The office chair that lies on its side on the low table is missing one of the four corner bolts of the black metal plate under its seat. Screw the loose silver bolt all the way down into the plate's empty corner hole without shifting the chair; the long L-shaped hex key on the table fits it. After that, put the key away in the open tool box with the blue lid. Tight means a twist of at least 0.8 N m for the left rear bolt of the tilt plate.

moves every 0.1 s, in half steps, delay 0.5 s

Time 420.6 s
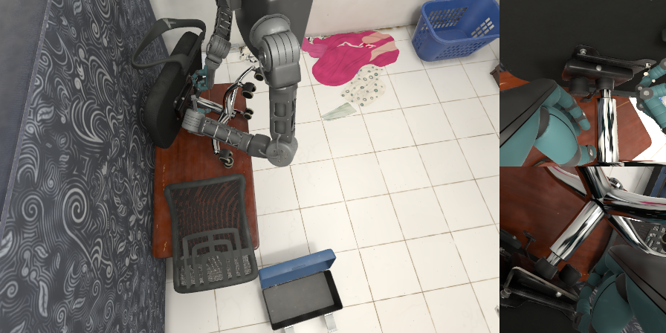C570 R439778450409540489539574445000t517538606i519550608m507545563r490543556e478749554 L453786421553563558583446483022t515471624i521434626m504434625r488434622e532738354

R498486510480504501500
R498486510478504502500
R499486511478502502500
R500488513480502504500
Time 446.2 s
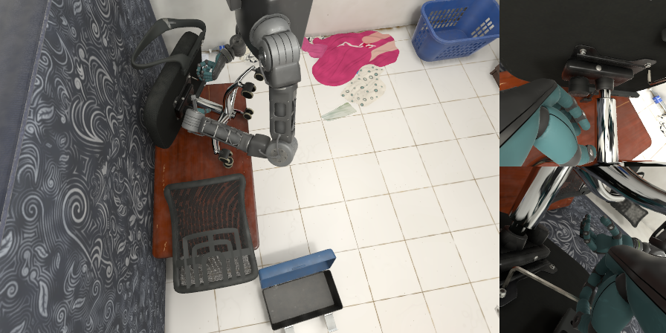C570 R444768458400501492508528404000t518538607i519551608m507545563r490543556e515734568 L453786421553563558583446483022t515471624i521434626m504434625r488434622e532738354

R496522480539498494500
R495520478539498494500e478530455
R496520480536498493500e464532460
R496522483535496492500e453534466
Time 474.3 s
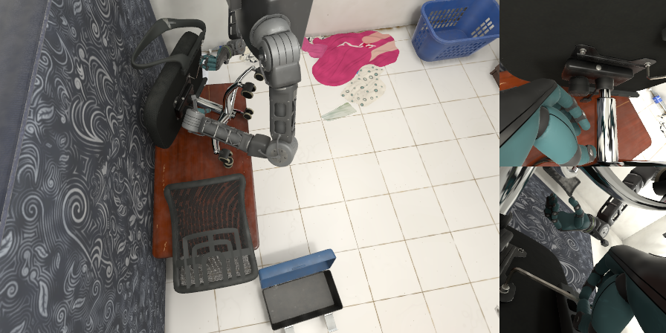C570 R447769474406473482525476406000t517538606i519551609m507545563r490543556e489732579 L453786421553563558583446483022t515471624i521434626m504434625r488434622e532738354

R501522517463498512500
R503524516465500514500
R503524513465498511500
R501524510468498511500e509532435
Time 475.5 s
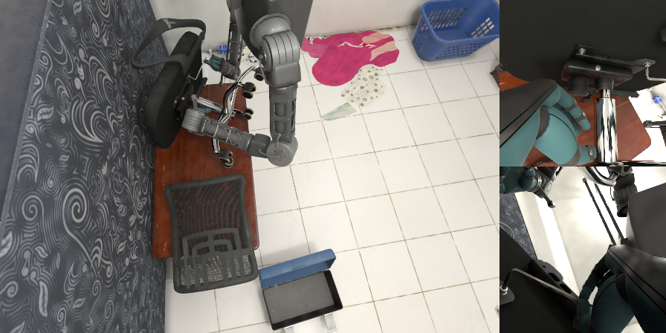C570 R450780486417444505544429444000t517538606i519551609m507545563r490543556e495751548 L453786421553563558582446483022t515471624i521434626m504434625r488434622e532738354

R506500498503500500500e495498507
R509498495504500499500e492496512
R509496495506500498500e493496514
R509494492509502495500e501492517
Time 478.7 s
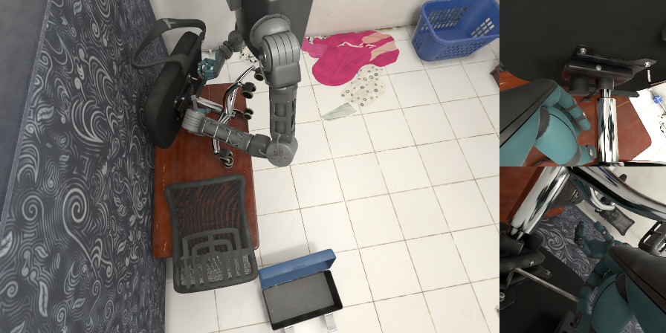C570 R445768460402502481519525405000t517538606i519551608m507545563r490543556e520730570 L453786421553563558582446483022t515471624i521434626m504434625r488434622e532738354

R493518480538500492500
R499518477536500490500
R502518475535498492500
R498518478533498493500
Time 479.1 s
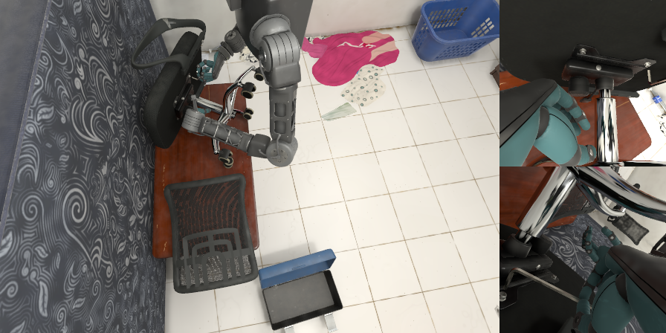C570 R444769457402508483519535408000t517538606i519551608m507545563r490543556e533729559 L453786421553563558582446483022t515471624i521434626m504434625r488434622e532738354

R492518481535498495500
R493520482535498495500
R496520483535498492500
R496522485535498492500
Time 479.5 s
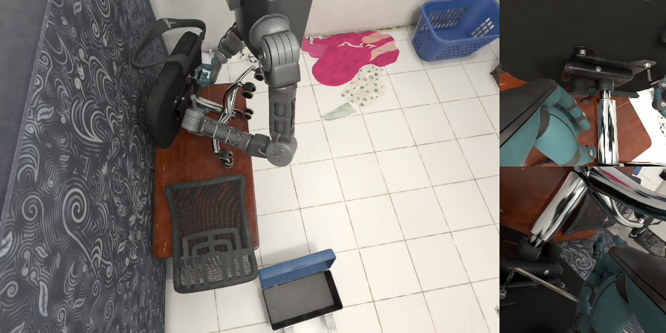C570 R443772453402516487520554418000t517538606i519551608m507545563r490543556e518738560 L453786422553563558583446483022t515471624i521434626m504434625r488434622e532738354

R496522485535496492500e469526450
R495520488529498494500e459524461
R495510494517498496500
R499504498506500498500
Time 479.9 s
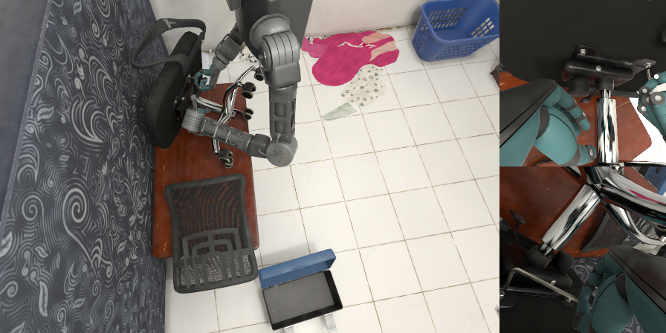C570 R442776449403523490524571434000t517538606i519551608m507545563r490543556e513745551 L453786421553563558583446483022t515471624i521434626m504434625r488434622e532738354

hold
hold
R496498501500504503500e493502501
R493498501500506506500e484504500
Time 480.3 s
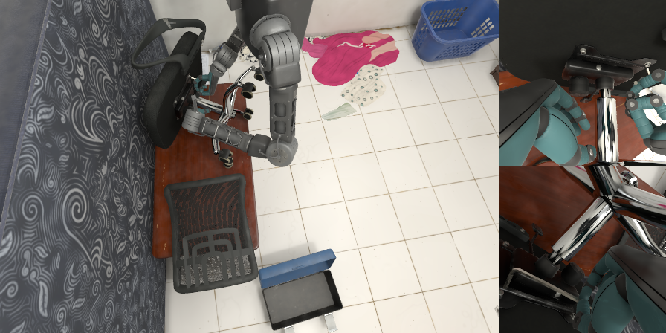C570 R441781446405529494528583452000t517538606i519551608m507545563r490543556e508750541 L453786421553563558583446483022t515471624i521434626m504434625r488434622e532738354

R493500501
R496500501
R495500504
R494498502
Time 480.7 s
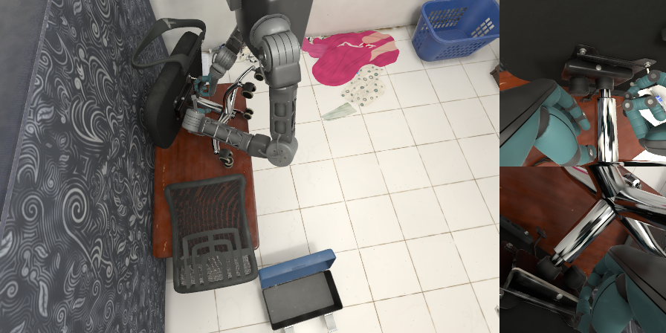C570 R441781446405530495529584455000t517538606i519551608m507545563r490543556e507751540 L453786421553563558583446483022t515471624i521434626m504434625r488434622e532738354

R495500504
hold
R498500504500502500500
R495498504497504500500
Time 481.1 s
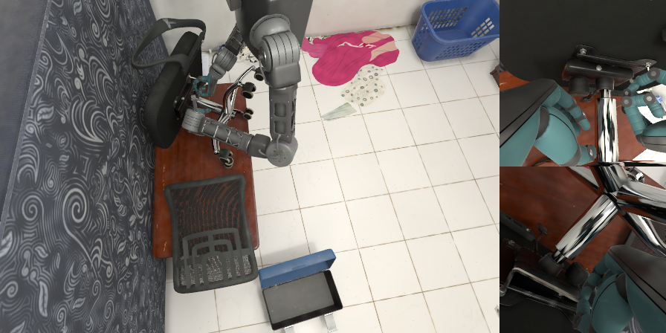C570 R440781446404528497526585454000t517538606i519551608m507545563r490543556e505751540 L453786421553563558583446483022t515471624i521434626m504434625r488434622e532738354

R495494504492504499500
R494490502489506499500
R494488505484506500500
R492486506480508501500
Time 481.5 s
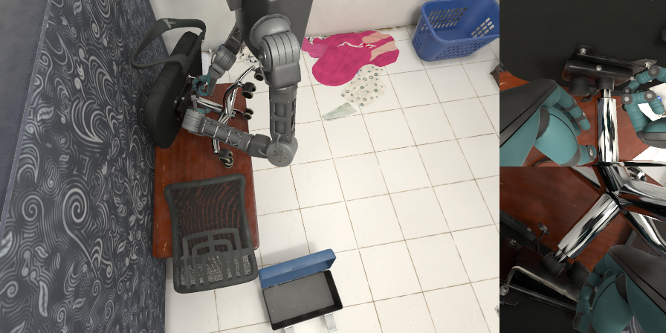C570 R439781447404528498526585454000t517538606i519551608m507545563r490543556e504751541 L453786421553563558583446483022t515471624i521434626m504434625r488434622e532738354

R495482509474508501500
R495476512470508502500
R499478514469504503500
R501480517470500507500
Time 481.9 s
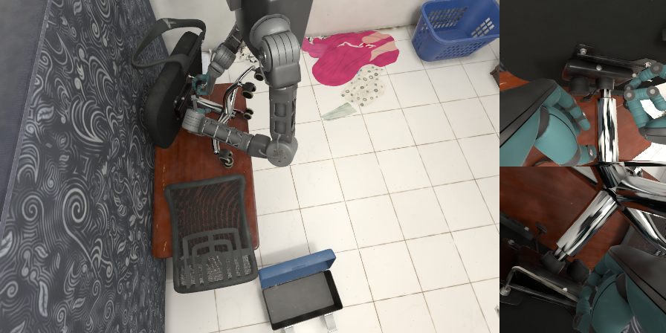C570 R438780448404529499525582449000t518538606i519551608m507545563r490543556e505751542 L453786421553563558583446483022t515471624i521434626m504434625r488434622e532738354

R505482519469498510500
R507484520468498511500
R508486522468498511500
R508486522471496512500
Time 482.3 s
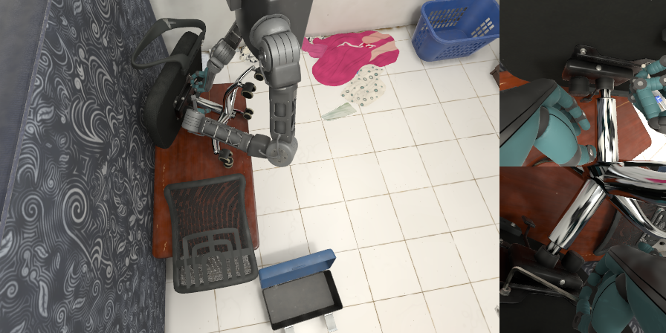C570 R437776449404528500521572434000t518538606i519551608m507545563r490543556e507749547 L453786421553563558583446483022t515471624i521434626m504434625r488434622e532738354

R508488522471496512500
R508488522469498513500e527464535
R509492524469498513500e532464528
R508494522473496512500e528468524
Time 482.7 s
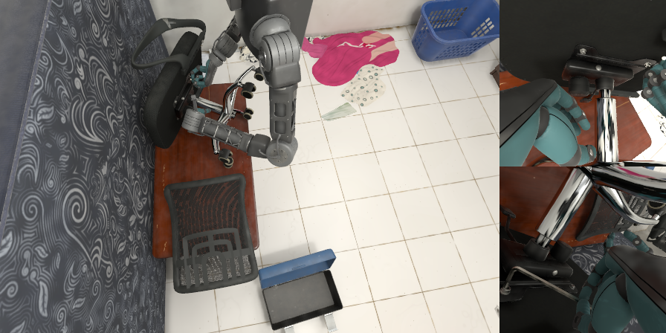C570 R438772453403522494518557420000t518538606i519551608m507545563r490543556e508744558 L453786421553563558583446483022t515471624i521434626m504434625r488434622e532738354

R507498515482496507500e519480513
R502498506e507494505
hold
hold
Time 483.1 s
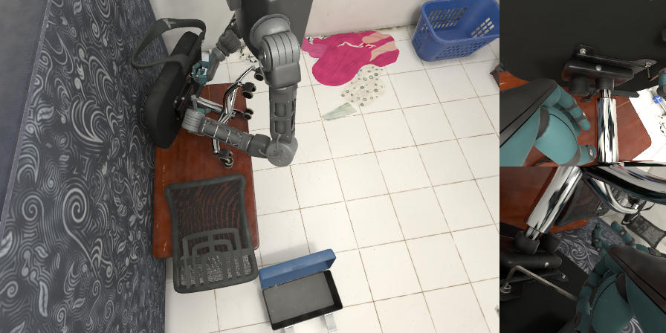C570 R440769457402513488516540410000t518538607i519551608m507545563r490543556e513736567 L453786421553563558583446483022t515471624i521434626m504434625r488434622e532738354

hold
hold
R503498510488500505500e467496523
R507498520476500509500
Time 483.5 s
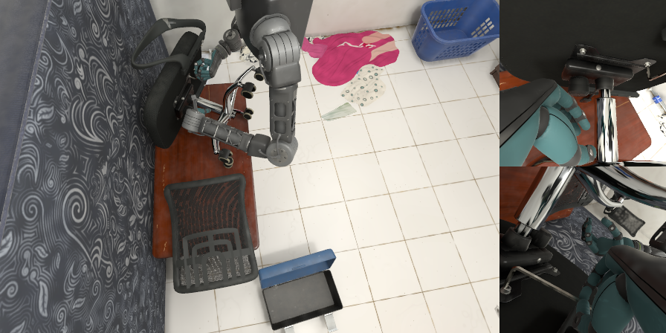C570 R441768460401506485517528405000t518538607i519551608m507545563r490543556e517732570 L453786421553563558583446483022t515471624i521434626m504434625r488434622e532738354

R507498528466498513500
R509498529463496512500
R507498520472496510500
R505500509
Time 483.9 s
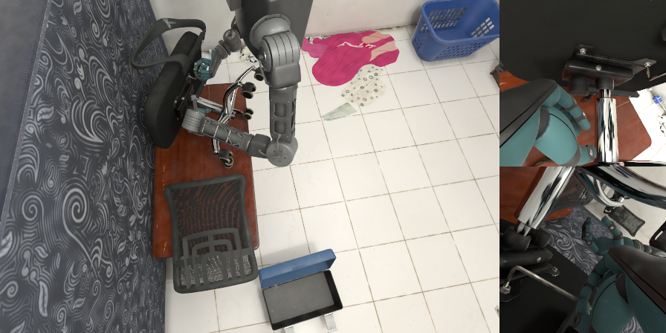C570 R441768460401506485516528405000t518538607i519551608m507545563r490543556e517732570 L453786421553563558583446483022t515471624i521434626m504434625r488434622e532738354

hold
hold
R502502512485498504500
R506504523471498509500
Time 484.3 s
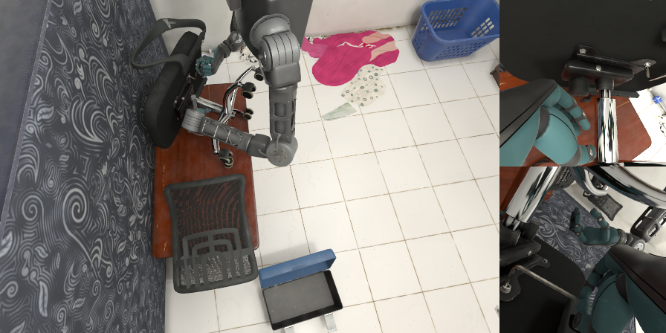C570 R443767465402494483517507402000t518538607i519551608m507545563r490543556e501731579 L453786421553563558583446483022t515471624i521434626m504434625r488434622e532738354

R509506532463496515500
R510506528465496514500
R506506516476496509500
R502502506
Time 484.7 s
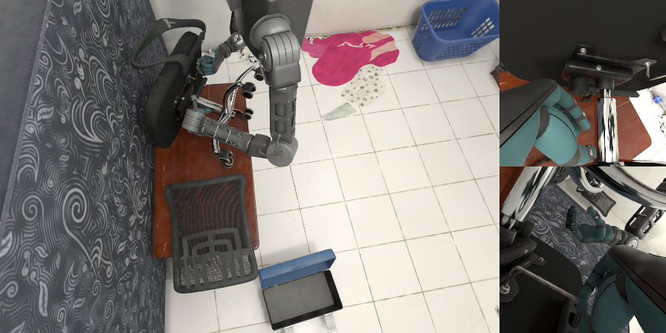C570 R443767466402492483517504401000t518538607i519551608m507545563r490543556e498730580 L453786421553563558583446483022t515471624i521434626m504434625r488434622e532738354

hold
hold
R503506510485500504500
R507512520472498510500
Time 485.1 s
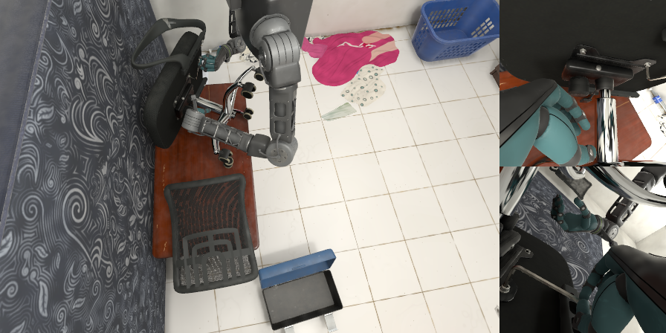C570 R445768472404480483520482404000t518538607i519551608m507545563r490543556e491731580 L453786421553563558583446483022t515471624i521434626m504434625r488434622e532738354

R508516525463498512500
R506514523466498513500
R504508515476498509500
hold
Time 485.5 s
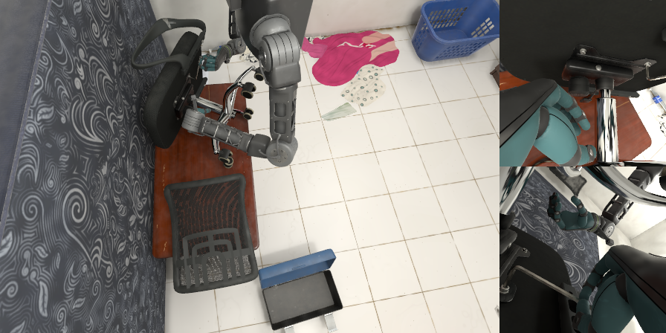C570 R445768472404478484521480404000t518538607i519551608m507545563r490543556e490731580 L453786421553563558583446483022t515471624i521434626m504434625r488434622e532738354

R500500503
hold
R500502503498500501500
R502508509485498504500
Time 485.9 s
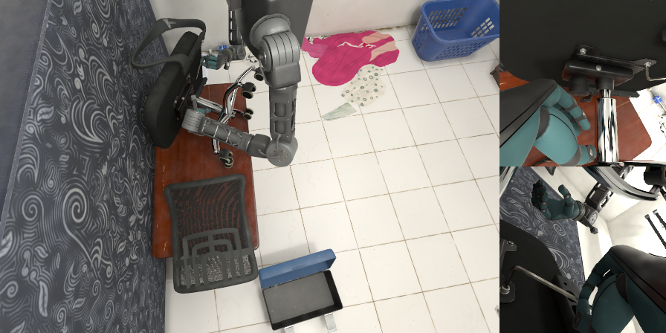C570 R447770477406467488525460412000t518538607i519551608m507545563r490543556e488736575 L453786421553563558583446483022t515471624i521434626m504434625r488434622e532738354

R503516516472498510500
R505520519463498512500
R504520517466498513500
R502514512478498508500
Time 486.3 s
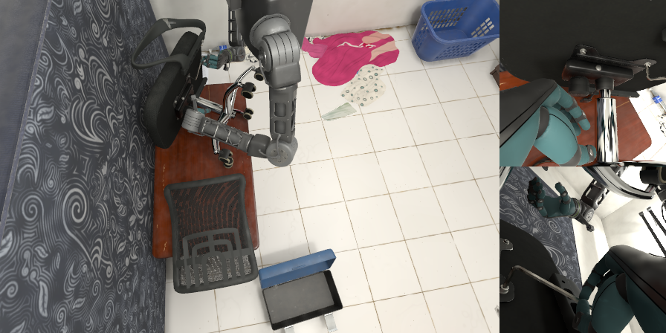C570 R447770478407466489526458413000t518538607i519551608m507545563r490543556e488737574 L453786421553563558583446483022t515471624i521434626m504434625r488434622e532738354

hold
R500500503
hold
R500502500498500501500
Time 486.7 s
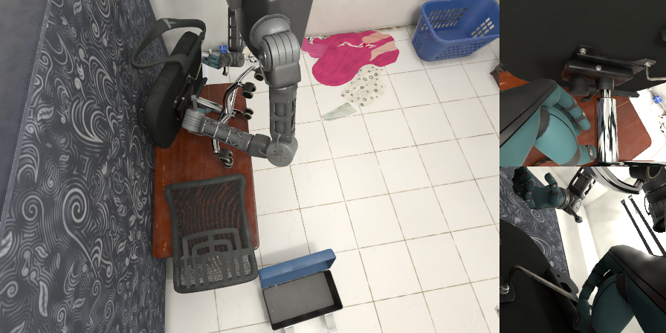C570 R448773481409458494531444423000t518538607i519551608m507545563r490543556e487741569 L453786421553563558583446483022t515471624i521434626m504434625r488434622e532738354

R501510504485498504500
R502520512472498510500
R503526513463498512500e508534431
R502526512465498514500e529532426
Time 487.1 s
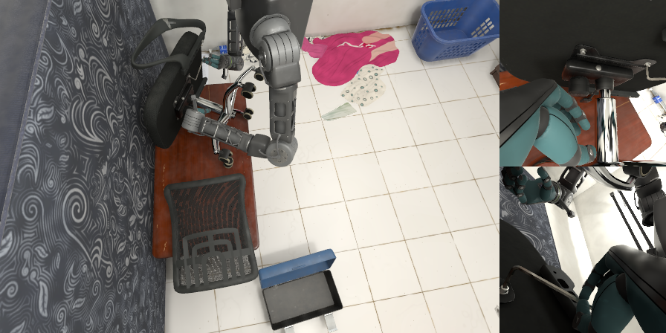C570 R448774482411455496533440427000t518538607i519551608m507545563r490543556e487743565 L453786421553563558583446483022t515471624i521434626m504434625r488434622e532738354

R504516507476498509500e530520449
R504508505e518508477
hold
hold
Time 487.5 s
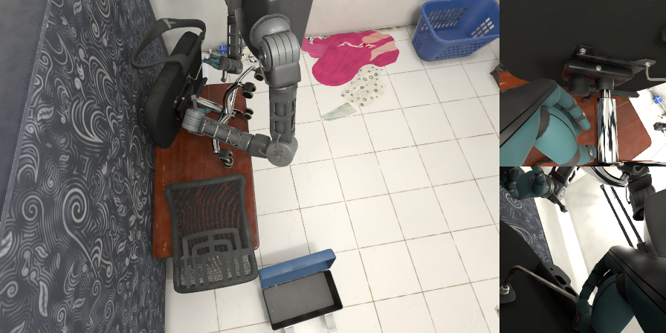C570 R449777484413451501537433435000t518538607i519551608m507545563r490543556e487746560 L453786421553563558583446483022t515471624i521434626m504434625r488434622e532738354

hold
Re510500499
Re520500496
Re528498493
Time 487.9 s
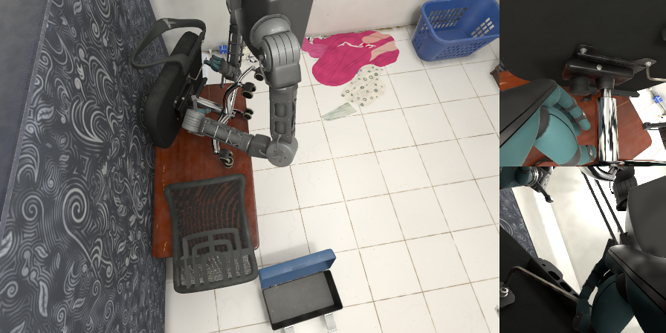C570 R450779486415447507541427446000t518538607i519551608m507545563r490543556e491750550 L453786421553563558583446483022t515471624i521434626m504434625r488434622e532738354

hold
R506500498
R507500496503500500500
R509498495504500499500
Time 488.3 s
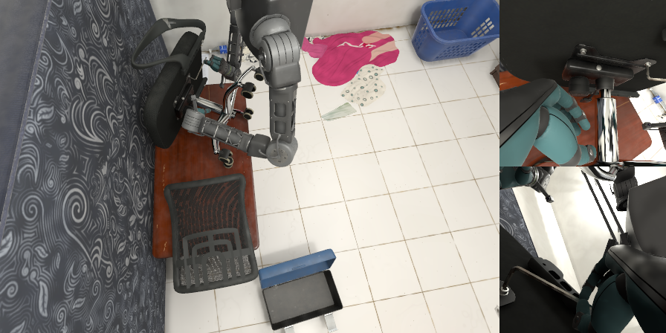C570 R449779486415447507541427445000t518538607i519551608m507545563r490543556e492750550 L453786421553563558583446483022t515471624i521434626m504434625r488434622e532738354

R508496494507500496500
R506492492512502495500
R504486492516502494500e501486536
R502482490525502492500e491480552
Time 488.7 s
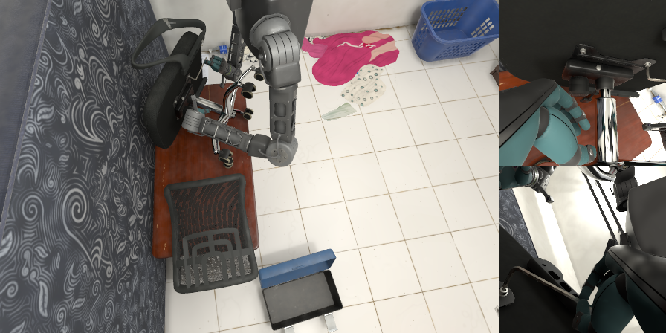C570 R450779485415447507541427445000t518538607i519551608m507545563r490543556e495750549 L453786421553563558583446483022t515471624i521434626m504434625r488434622e532738354

R500478487531502490500e485474563
R500478484535504489500e482470562
R500478482535504489500e479468556
R499480480534504487500e476470552
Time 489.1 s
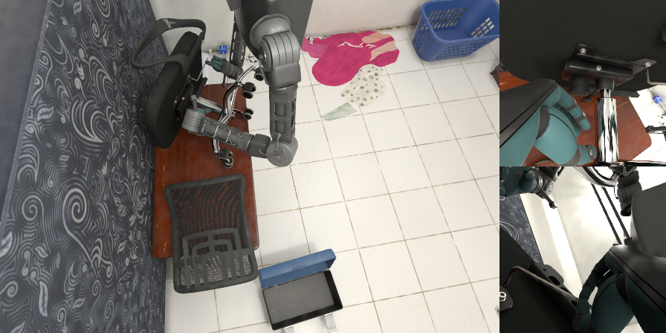C570 R451778484414449504539430440000t518538607i519551608m507545563r490543556e497749551 L453786421553563558583446483022t515471624i521434626m504434625r488434622e532738354

R496480480534502487500e482470547
R495482481532502489500e491472542
R495482481532502489500
R495484478532502489500
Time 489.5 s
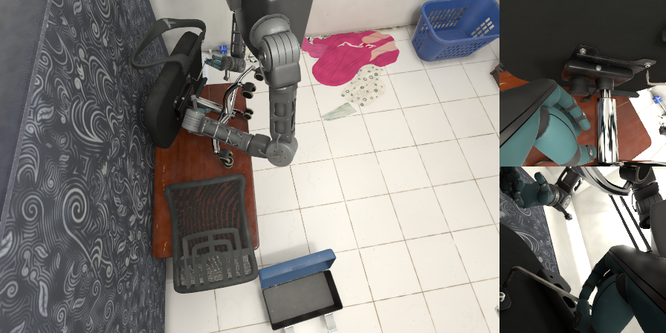C570 R451774481411455496532442425000t518538607i519551608m507545563r490543556e495744562 L453786421553563558583446483022t515471624i521434626m504434625r488434622e532738354

R494486477534504487500
R491488476534504487500
R491488476532502489500
R491490476532502489500
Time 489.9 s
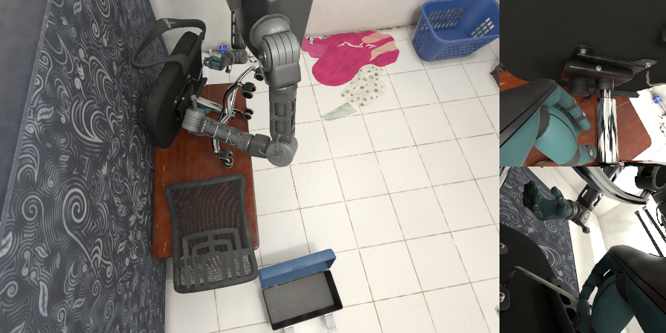C570 R450771476407465489526458413000t518538607i519551608m507545563r490543556e491738572 L453786421553563558583446483022t515471624i521434626m504434625r488434622e532738354

R492492475532504489500
R491494474532504489500
R493496472534502487500
R491498471534502487500e567496483
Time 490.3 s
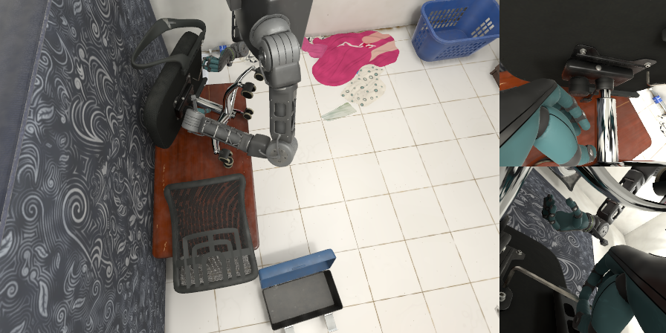C570 R449769471404476485521478405000t518538607i519551608m507545563r490543556e493734577 L453786421553563558583446483022t515471624i521434626m504434625r488434622e532738354

R491498471534504487500e586498469
R493502472534504487500e604498452
R492502475531502490500e613494439
R493504482525502492500e613488429
